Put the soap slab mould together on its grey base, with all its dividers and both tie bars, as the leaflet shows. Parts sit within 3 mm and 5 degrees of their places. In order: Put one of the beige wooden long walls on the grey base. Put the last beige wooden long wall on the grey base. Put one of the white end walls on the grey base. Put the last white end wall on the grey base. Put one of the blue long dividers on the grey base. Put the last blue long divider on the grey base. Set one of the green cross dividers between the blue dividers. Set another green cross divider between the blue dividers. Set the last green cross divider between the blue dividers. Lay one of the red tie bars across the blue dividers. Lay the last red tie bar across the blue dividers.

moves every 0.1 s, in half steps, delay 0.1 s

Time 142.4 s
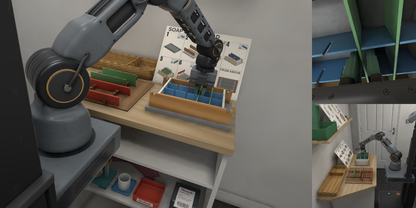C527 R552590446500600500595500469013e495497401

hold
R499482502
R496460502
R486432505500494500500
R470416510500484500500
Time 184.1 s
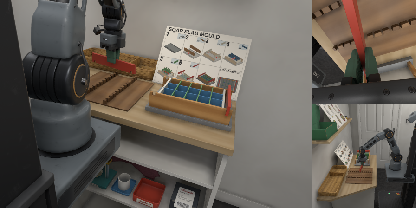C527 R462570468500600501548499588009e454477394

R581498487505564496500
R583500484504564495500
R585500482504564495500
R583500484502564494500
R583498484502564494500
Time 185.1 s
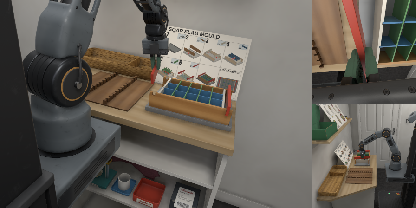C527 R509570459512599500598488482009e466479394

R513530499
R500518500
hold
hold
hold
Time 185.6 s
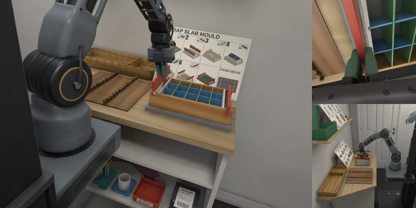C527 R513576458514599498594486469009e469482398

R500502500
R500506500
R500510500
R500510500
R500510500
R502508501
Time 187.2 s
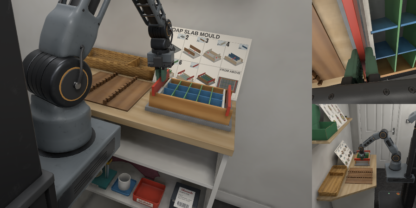C527 R514581458514599496594486470009e471483400

R495504504501500506500
R499504502503500512500
R502508501505500516500
R503508500505500516500
R503508500505500514500
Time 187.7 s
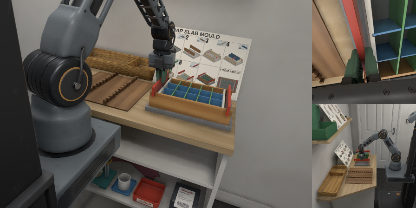C527 R514583458506600498595493470009e473485401

R503506500
R501504498500500503500
hold
hold
R500502500500500500515
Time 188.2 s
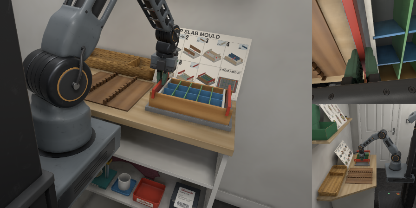C527 R514584458499600500595500470009e475486402

R500502500500500500510
hold
hold
hold
hold
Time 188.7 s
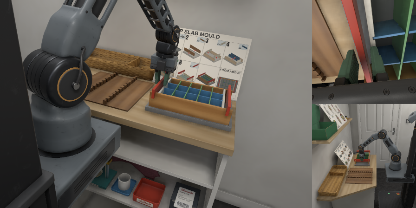C527 R514585458499600500595500470020e475486402

hold
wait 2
R500484500
R500466500500500500540
R498444499500500500540
R498428496500500500540
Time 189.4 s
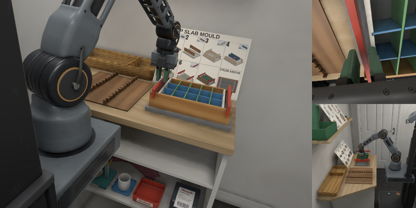C527 R514580458499600500595500470019e474485400

R496424485500500500540
R491426471500500500540
R483432448500500500540
R476440431500500500540
R475444422500500500540
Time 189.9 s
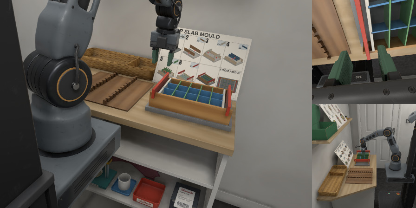C527 R511560450500600500595500470051e467477389

R475450425499500502538
R479462443
R487478463
R494492481
hold
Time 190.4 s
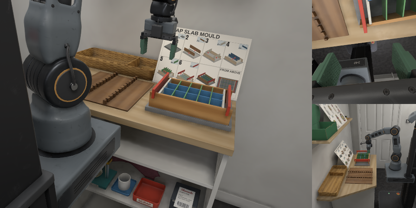C527 R506550435499600500595501470094e456472373

R500500500
hold
hold
hold
hold
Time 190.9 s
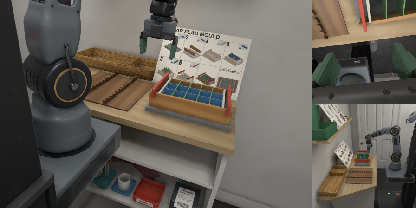C527 R506550434499600500595501470093e456472373

hold
hold
hold
hold
hold
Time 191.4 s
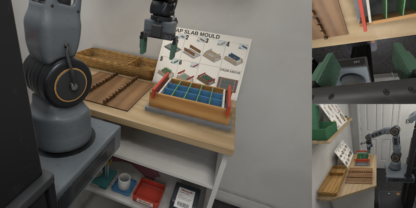C527 R506550434499600500595501470093e456472373

done
